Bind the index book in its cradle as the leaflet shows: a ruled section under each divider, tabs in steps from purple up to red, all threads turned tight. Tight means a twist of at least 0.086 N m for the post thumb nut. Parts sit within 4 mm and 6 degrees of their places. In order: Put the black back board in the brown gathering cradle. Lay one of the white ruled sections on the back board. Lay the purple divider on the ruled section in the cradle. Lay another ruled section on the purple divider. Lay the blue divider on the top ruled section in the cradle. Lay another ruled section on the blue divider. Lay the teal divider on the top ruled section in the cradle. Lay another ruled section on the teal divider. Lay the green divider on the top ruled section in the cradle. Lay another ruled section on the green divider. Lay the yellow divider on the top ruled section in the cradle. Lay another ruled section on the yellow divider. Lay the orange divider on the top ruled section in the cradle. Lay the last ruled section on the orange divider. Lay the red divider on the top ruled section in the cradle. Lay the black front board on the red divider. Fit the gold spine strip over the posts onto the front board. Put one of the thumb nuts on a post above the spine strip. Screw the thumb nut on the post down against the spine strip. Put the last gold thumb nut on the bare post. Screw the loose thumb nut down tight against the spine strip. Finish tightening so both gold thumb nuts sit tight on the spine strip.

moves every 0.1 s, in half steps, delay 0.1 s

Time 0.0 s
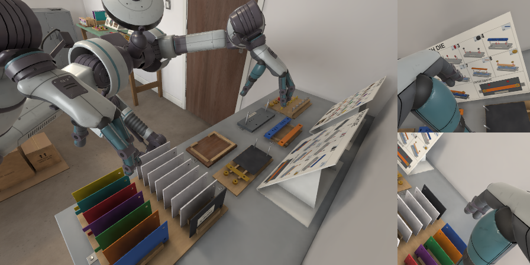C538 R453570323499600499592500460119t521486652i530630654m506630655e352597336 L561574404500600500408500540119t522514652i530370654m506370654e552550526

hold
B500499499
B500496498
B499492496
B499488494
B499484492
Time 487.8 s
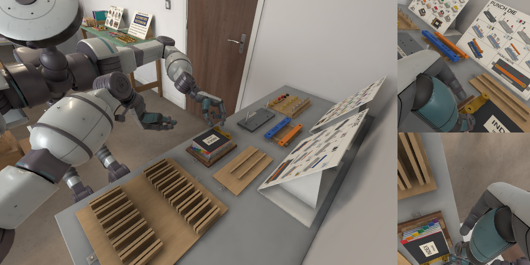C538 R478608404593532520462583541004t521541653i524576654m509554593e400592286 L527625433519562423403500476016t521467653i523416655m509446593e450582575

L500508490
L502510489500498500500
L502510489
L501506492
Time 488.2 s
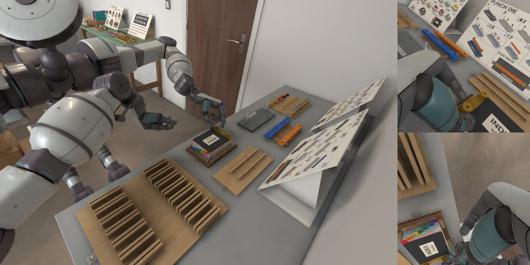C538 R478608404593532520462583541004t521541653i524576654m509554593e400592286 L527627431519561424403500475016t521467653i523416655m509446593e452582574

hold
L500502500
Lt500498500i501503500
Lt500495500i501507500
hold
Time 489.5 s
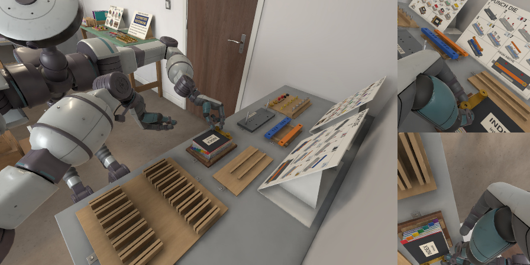C538 R478608404593532520462583541004t521541653i524576654m509554593e400592286 L527628430520561424403500475003t523459653i524425655m509446591e454582573

L499500498t501479493i504523492m500500496
Lt501478492m500500496
Li503524491m500500496
Lm500500496
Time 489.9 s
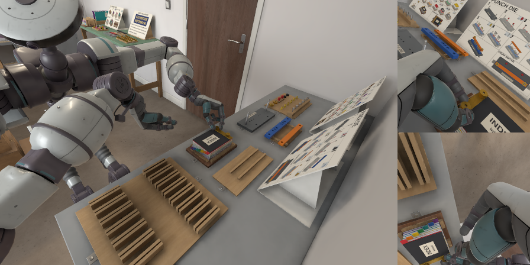C538 R478608404593532520462583541004t521541653i524576654m509554593e400592286 L527628430520561424403500474003t523459653i524425655m509446586e454582573

hold
L500500500500500500500t501479493m500500496
hold
Lm500499497
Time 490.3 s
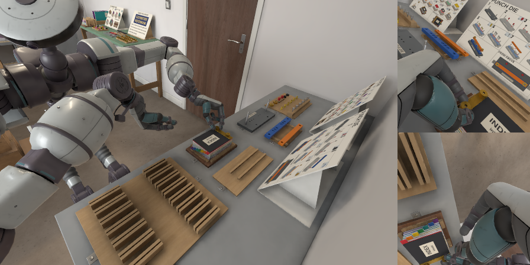C538 R478608404593532520462583541004t521541653i524576654m509554593e400592286 L527628430520561424403500474003t523459653i524425655m509446582e454582573

L500500500500504500500
L503502500501522502500e480498509
L506502501501540502500m500499498
L507502500500546500500
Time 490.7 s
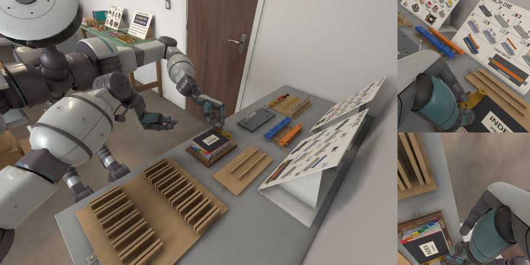C538 R478607404593532520462583541004t521541653i524576654m509554593e400592286 L527628430512562423401499484004t523459653i524425655m509445580e453582573

L506502498500544500500
L505500497500534500500e504466499
L501500494497518500500
Lt501483494i503520493m500500501
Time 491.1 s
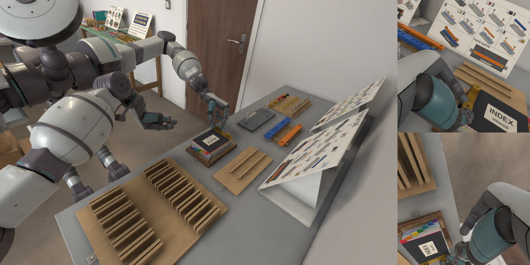C538 R478608404593532520462583541004t521541653i524576654m509554593e400592286 L528627431491562422401500512003t522458653i524426655m509444578e451574575

Lt501485495i503517494
hold
R504500499498498501500t500503500i500499500 Lt500492498i501510497
R513500501495496503500t500505500i500497500 Lt500499500i500501500
R526498502490490507500 Lt500501500i500499500m500500499
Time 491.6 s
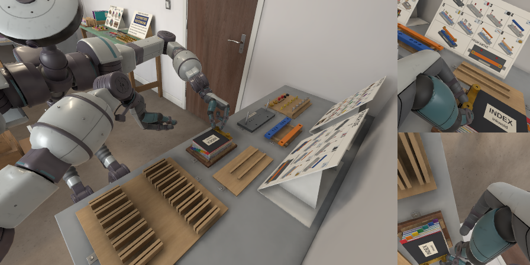C538 R478608404592532520462583540003t521541653i524576654m509554593e400592286 L528627431491562422401500512003t522459653i524425655m509444579e450574575

R541498506485484510500t500504500i500496500
R553496509482480513500t500504500i500496500 L497502495501498502500t501501500
R559496510479478515500t500504500 L496502498501494502500t501501500i500500499
R561496511477478516500t500504500i500496500 L493500500500486500500t501505500i500497499
